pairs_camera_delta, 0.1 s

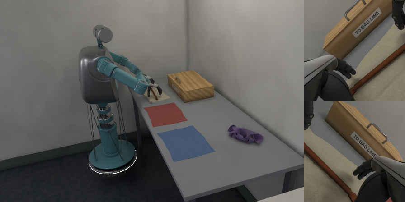R 22 -57 2198, 11 88 45, 96 -22 19, 85, tips 15 -3 124, 21 97 125, 4 97 125. L -35 -136 2362, 12 88 45, -95 23 -19, 85, tips 15 4 125, 21 -96 126, 4 -97 125. Base. Camera 963, -8 -89 -44

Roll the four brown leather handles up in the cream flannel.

R: position x=+7 y=+0 z=+3 rotation rx=-0.1 ry=+0.2 rz=-0.5 grip=+1 index index_x=+0 index_y=+1 index_z=+0 middle middle_x=+0 middle_y=+0 middle_z=+0 | L: position x=+0 y=+3 z=+1 rotation rx=+0.3 ry=+0.2 rz=-0.4 grip=+1 thumb thumb_x=+0 thumb_y=+0 thumb_z=+0 index index_x=+0 index_y=+0 index_z=+0 middle middle_x=+0 middle_y=-1 middle_z=+0 | base forward=+0 left=+0 turn_left=+0.0
